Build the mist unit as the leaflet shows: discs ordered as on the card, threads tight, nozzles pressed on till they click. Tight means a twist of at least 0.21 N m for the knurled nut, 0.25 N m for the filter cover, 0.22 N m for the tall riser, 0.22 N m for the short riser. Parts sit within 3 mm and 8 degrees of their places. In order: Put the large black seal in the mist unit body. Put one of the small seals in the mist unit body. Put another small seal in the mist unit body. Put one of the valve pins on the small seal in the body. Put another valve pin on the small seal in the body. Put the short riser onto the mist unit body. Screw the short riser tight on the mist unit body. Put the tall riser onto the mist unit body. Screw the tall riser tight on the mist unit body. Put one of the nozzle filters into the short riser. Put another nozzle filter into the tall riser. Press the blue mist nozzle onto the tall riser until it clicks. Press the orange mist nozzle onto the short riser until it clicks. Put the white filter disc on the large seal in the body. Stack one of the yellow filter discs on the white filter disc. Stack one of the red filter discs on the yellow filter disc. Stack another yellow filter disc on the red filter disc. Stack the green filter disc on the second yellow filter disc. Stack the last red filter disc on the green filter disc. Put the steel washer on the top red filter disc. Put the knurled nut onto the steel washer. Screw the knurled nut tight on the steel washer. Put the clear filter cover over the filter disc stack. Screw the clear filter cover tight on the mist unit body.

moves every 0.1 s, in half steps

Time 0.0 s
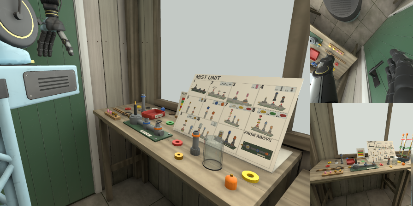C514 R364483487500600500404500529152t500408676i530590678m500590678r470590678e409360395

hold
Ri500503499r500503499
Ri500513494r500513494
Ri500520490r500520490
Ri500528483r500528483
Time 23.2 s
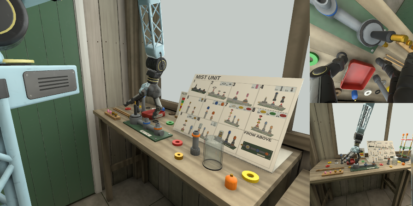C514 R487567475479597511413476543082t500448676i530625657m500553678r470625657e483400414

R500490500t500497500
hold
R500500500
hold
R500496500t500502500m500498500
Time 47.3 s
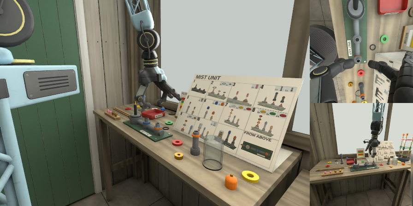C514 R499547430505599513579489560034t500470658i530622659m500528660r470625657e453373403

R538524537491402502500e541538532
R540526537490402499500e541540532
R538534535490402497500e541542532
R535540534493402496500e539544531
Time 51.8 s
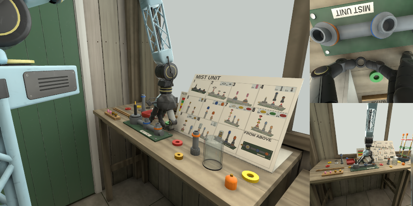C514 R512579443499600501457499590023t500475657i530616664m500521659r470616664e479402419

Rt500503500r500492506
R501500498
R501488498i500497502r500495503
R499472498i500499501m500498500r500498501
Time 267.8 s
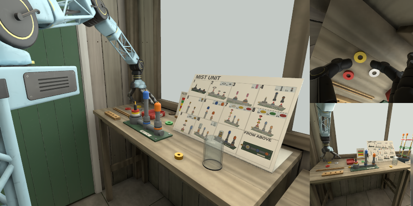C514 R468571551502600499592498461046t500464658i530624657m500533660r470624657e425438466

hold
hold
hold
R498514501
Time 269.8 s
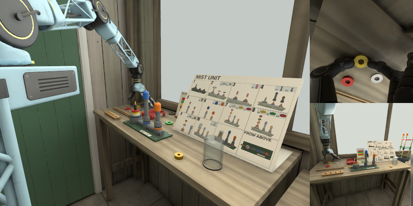C514 R468577552502600499592498461032t500470658i530624657m500526660r470624657e425443467

Rt500502498i500495504m500494497r500494505
Rt500503498i500493506m500493497r500493506
Rt500505498i500492506m500493498r500492506
Ri500492506r500492506
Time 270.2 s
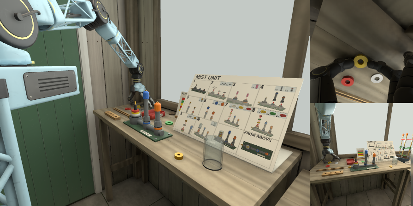C514 R468577552502600499592498461032t500469658i530617663m500525660r470616663e425443467

Ri500492506r500492506
Ri500492505r500492505
Ri500492505r500492505
Ri500492505r500492505
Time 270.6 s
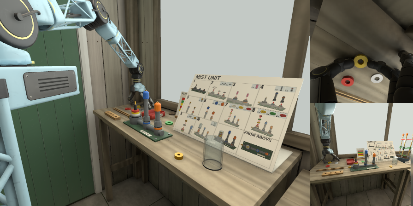C514 R468577552502600499592498461032t500469658i530608669m500525660r470607670e425443467

R500496500i500492504m500492497r500492505
R500484500t500506498i500492504m500491496r500492505
R502468494i500493504r500492504
R502456469i500495503
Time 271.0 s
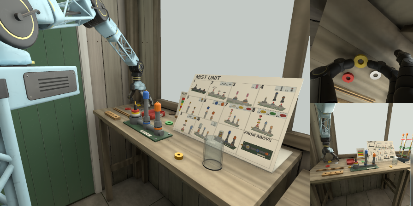C514 R468572551502600499592498461032t500470658i530599674m500525660r470598675e425440466

R503454443i500495503
R504458420r500497501
R506464413
R506468408
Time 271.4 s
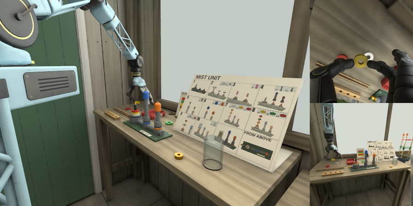C514 R469564533502600500592498461032t500470658i530595676m500525660r470595676e424422459

R506470408
R506468408
R507468411
R507468411498498499500
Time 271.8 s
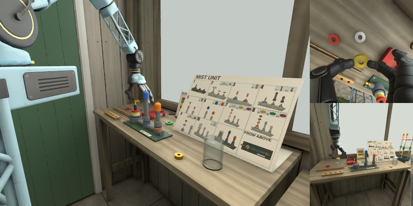C514 R470557514502600500592498461032t500470658i530595676m500525660r470594676e424406450

R507470409498496499500
R506470408498492501500t500505498m500492497
R505468410498486501500
R505468410498484499500
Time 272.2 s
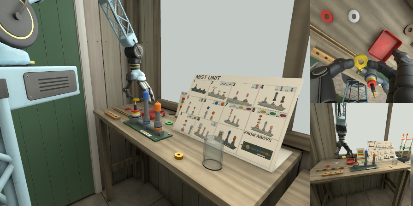C514 R471551494502600500595498468032t500470658i530595676m500525660r470594676e426393439

R505470410498482499500
R505470410498482501500
R507470411498484501500
R506470413498484499500
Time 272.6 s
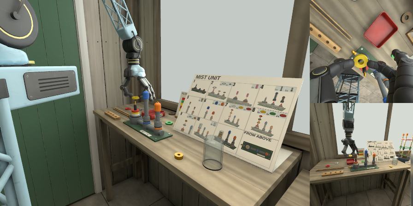C514 R472544474502600500598498481032t500470658i530595676m500525660r470594676e429381426

R504472420498486499500
R505478435498492501500
R505484450498496501500
R502498469
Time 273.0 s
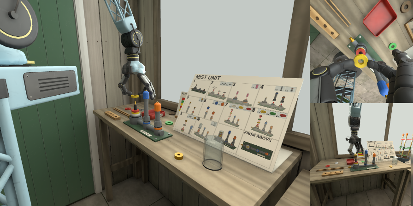C514 R473540461502600500599498487032t500470658i530595676m500525660r470594676e430374416

R500508485
R501510496
hold
hold
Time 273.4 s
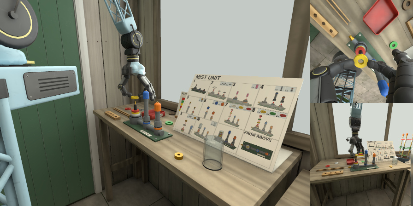C514 R473541460502600499599498487032t500470658i530595676m500525660r470594676e431374416

hold
hold
R500516500
R498534499
R498548499
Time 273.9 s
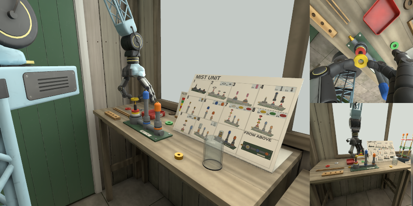C514 R473545460502600499599498487032t500470658i530595676m500525660r470594676e432376419

R500550500
R500546500
R500538500502500501500
R499528498
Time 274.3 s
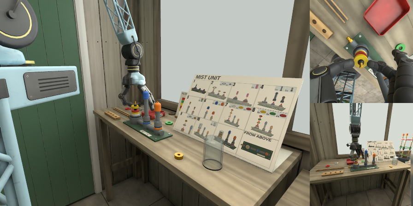C514 R473555460502600499599498487032t500470658i530595676m500525660r470594676e437382425

R499516498
R498508499
hold
hold
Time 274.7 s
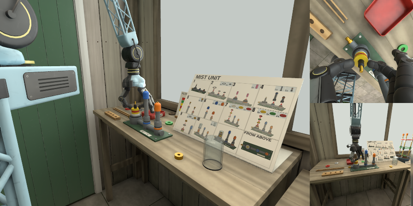C514 R473557460502600500599498486032t500470658i530595676m500525660r470594676e438384426

hold
Rt500502499m500496498
Rt500499500m500499500
Rm500501500
hold
Rt500498500m500502500
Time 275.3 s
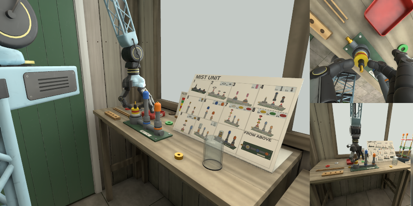C514 R473557460502600500599498487033t500469658i530595676m500526660r470594676e438384426

Rt500498500m500502500
Rt500494500i500502499m500506500r500502499
Ri500515492m500507500r500515492
Rt500497500i500520489r500517491
Ri500520488r500517490
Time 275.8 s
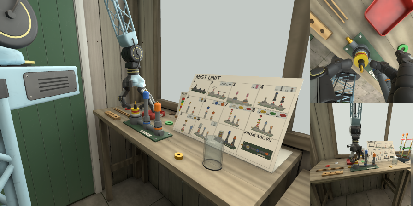C514 R473557460502600500599498487045t500464658i530607670m500533661r470606671e438384426

Ri500516489r500515489
Ri500510492r500513490
R501494502i500506494r500510492
R502482507i500504496
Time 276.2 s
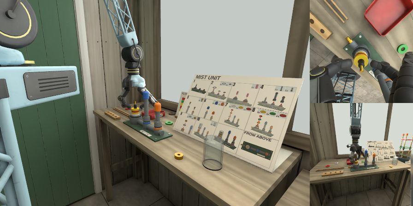C514 R473557460502600500599498487046t500464658i530621660m500534661r470622659e438383426

R507484527i500505496r500503498
R514498557i500503497
R524512589499492498500i500504496
R534516608499478496500i500501499
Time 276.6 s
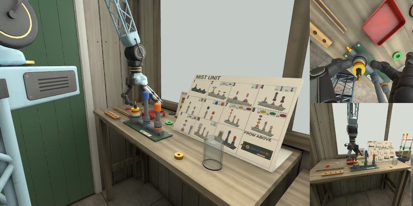C514 R476556472502600500599498489046t500464658i530623658m500534661r470625657e436387430

R547520595502452494500
R566524565503420490500
R576522526505408489500
R568516493507414489500
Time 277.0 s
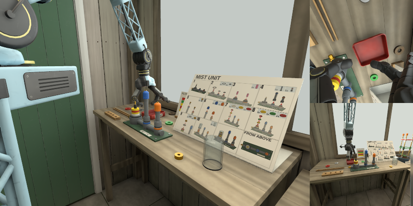C514 R489560487508600502592492539046t500464658i530624657m500534661r470625657e446395435

R559512474508422492500
R551510470510430492500
R546510469510438494500
R542510468509442496500e586500440
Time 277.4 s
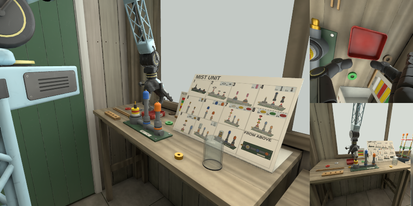C514 R501563481510599513558484580046t500464658i530624657m500534661r470625657e463395425

R542508468509444498500e582504439
R544510466509446498500e583510435
R544510466508450500500e585514429
R546510467508454500500e583518429
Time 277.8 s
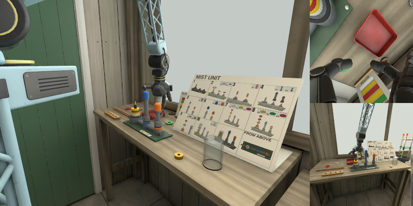C514 R510565475505598521521478595046t500464658i530624657m500534661r470625657e480397412

R544512468506466500500e570520438
R536514472504482501500e556522451
R521516483502492501500
R508518494
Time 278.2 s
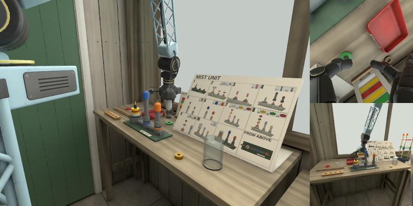C514 R518568469501597524503476597046t500464658i530624657m500534661r470625657e492401402

R500514500
hold
hold
hold
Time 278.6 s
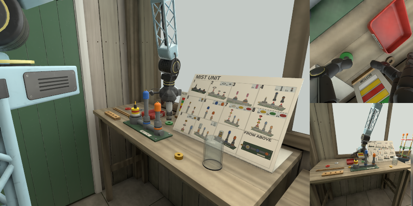C514 R518570469501597524503476597046t500464658i530624657m500534661r470625657e493402403

hold
R501508496
R503516495
R503520495
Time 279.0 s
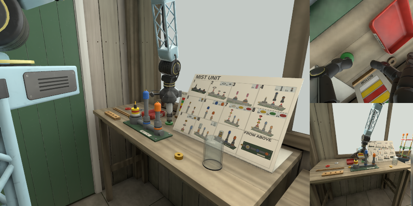C514 R518572468501597524503476597046t500464658i530624657m500534661r470625657e494403403

R501520498
R500514500
R500510500
hold
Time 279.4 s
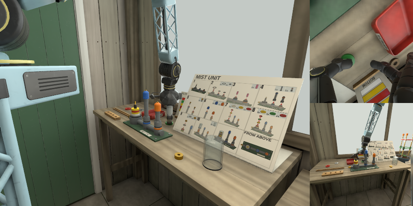C514 R518575468501597524503476597046t500465657i530624657m500534661r470625657e495405404

hold
hold
R498504491t500499501
R497504481
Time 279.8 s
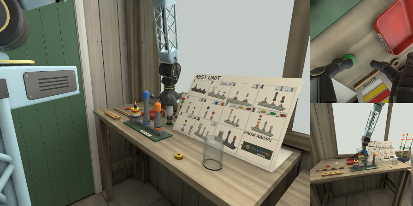C514 R518575467501597524503476597045t500466657i530624657m500534661r470625657e495405404

R495502474t500498501
R493502471
R495502472t500497502
R495502472
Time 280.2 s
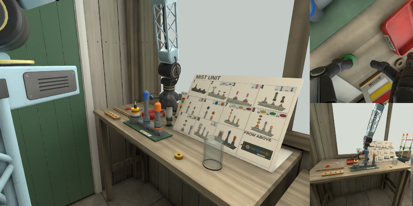C514 R517575461501597524503476597045t500466657i530624657m500534661r470625657e496404401

R495504478t500496502
R498504485
R498504491
hold
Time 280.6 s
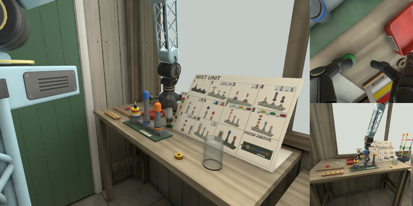C514 R517575459501597524503476597045t500465657i530624657m500534661r470625657e496403399

Rt500496502
R499504498
hold
hold
hold
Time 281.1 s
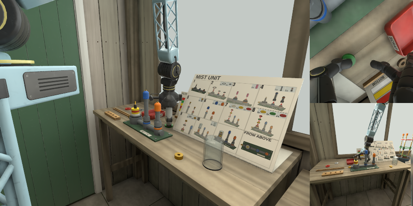C514 R517575458501597524503476597046t500464658i530624657m500534661r470625657e496403399

hold
R499490498
R497478495498500501500
R498476483485502502500t500500499
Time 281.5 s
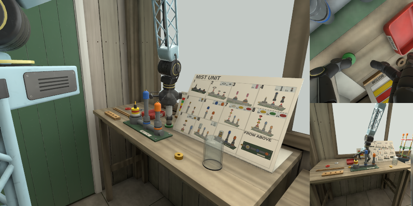C514 R517572457501598522504478598049t500462659i530624657m500534661r470625657e495401398

R499480473470504503500t500502499e448476548
R498484468467504502500e451484551
R500490467475504500500e467490533
R501498473488502499500e483498516
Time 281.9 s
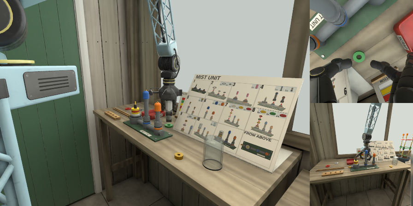C514 R517569450500600503507497600047t500464658i530624657m500534661r470625657e487397406

R500508485494500500500
R499512496
R500508500
hold
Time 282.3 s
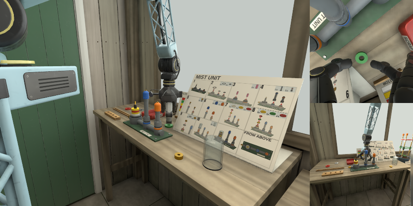C514 R517571449500600502507498600047t500464658i530624657m500534661r470625657e486399407

hold
hold
hold
R499514502
R501528502
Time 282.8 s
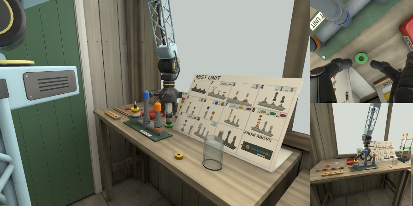C514 R516573449500600502506498600047t500464658i530624657m500534661r470625657e487399408

R501534502
R499530502
R498522499
R500516500
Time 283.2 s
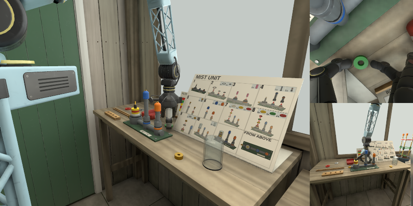C514 R517579450500600501506499600047t500464658i530624657m500534660r470625657e489404411

R500508500
hold
hold
R500496500t500502500m500496500
R500488500t500504500m500495500
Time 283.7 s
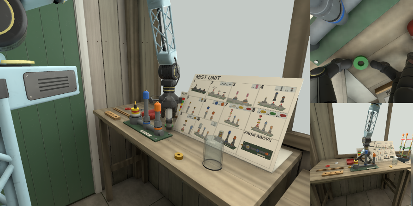C514 R517579450500600501506499600046t500464658i530624657m500533660r470625657e489404411

R500488500m500495500
Rt500503500m500495500
Rt500506500m500495500
Rm500495500
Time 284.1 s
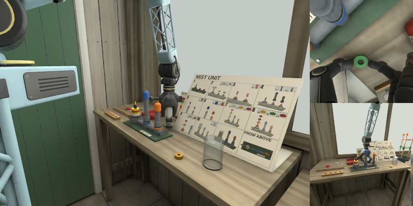C514 R517577450500600502507498600035t500468658i530624657m500527660r470625657e488403410

Rm500495500
Rt500499500m500498499
Rt500501498i500496503m500494497r500498502
Rt500503498i500493506m500492496r500493506
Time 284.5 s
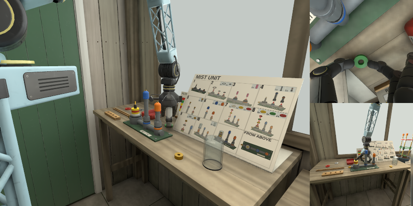C514 R517577450500600502507498600033t500469658i530623658m500526660r470624657e488403410

Ri500493506m500493497r500491508
Rt500505498i500492506m500493497r500491507
Ri500492506r500492506
Ri500492506r500493505
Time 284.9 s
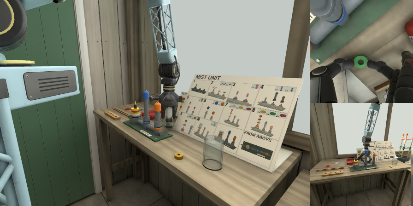C514 R517577450500600502507498600032t500469658i530614666m500525660r470612668e488403410

Ri500492505r500497502
Ri500492505
Ri500493504
R501498498t500506498i500492504m500491497
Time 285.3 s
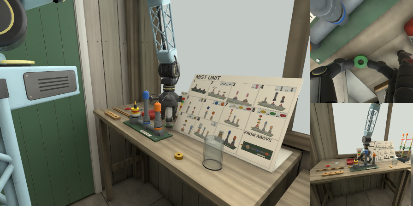C514 R517577450500600502506498600032t500469658i530606671m500525660r470608671e488403410

R501484498
R500466500t500507497i500493504m500490496r500501499
R499442502i500494503
R498422501t500506498i500495502m500491497
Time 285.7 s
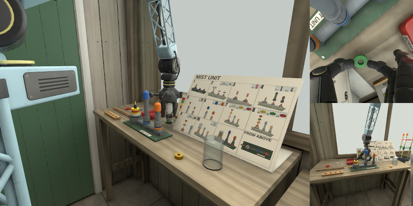C514 R517570450500600502507498600032t500469658i530598675m500525660r470604673e486398407

R491412502500494500500i500497501
R478414505500484500500t500505498m500492497
R454434511500464500500
R429454519499444502500m500493497
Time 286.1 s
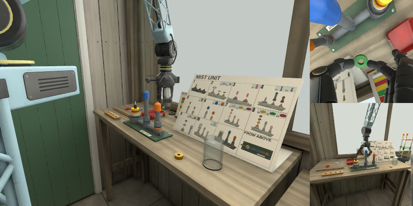C514 R511552451500600502492498600032t500470658i530595676m500525661r470603674e477385399

R416466521498430501500t500504498
R413470523500422500500i500501499m500494497r500506496
R411474522500420500500i500502499
R414474521499424502500i500503499r500507495
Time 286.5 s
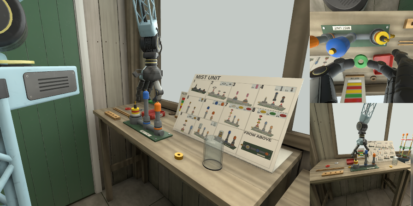C514 R493546455500600502440499580032t500470658i530595676m500525661r470604673e471380396

R418474520499432502500i500503499
R426476520499444502500i500502499
R436480516499464502500
R451486512499482502500
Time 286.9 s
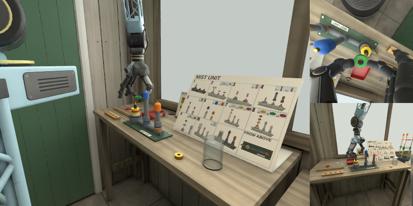C514 R477541459499600501413499549032t500470658i530598675m500525661r470604673e467376395

R471498507i500499501m500493497r500505497
R487510503
R498510501i500498501
hold
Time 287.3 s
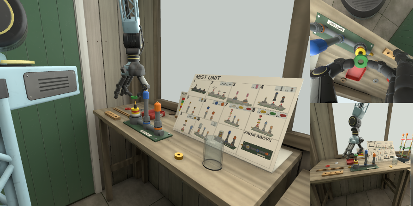C514 R473541460498600500411498546032t500470658i530598675m500525661r470608670e466376397

hold
hold
hold
R501516498
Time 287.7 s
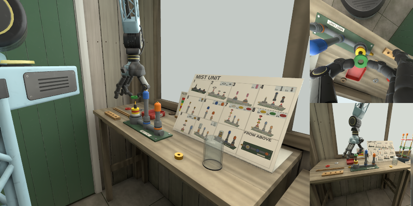C514 R473542460498600501411498546032t500470658i530596676m500525661r470609670e466376397

R501530498
R501542498
R500542500
R498538499
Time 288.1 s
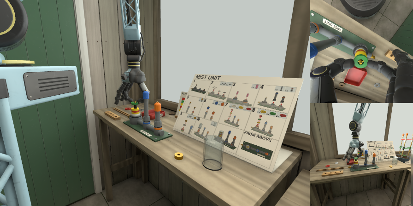C514 R473550460498600500412498547032t500470658i530596675m500525661r470609670e469381402

R500532500
R501522498
R501514498
hold
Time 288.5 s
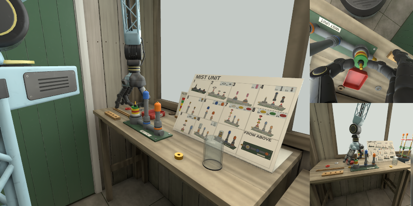C514 R473555460498600500412498547032t500470658i530596675m500525661r470609670e470384406

hold
Ri500501499m500494497r500501499
hold
Rt500503499m500495498
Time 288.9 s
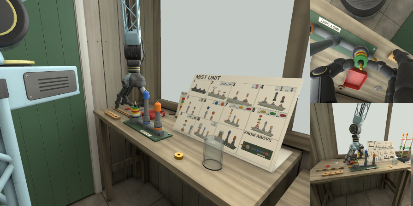C514 R473555460498600500412498547032t500470658i530597675m500525660r470606671e470384406

Rt500501500i500500501m500498500r500502499
Rt500499500i500499501m500501500
hold
Rt500498500m500502500
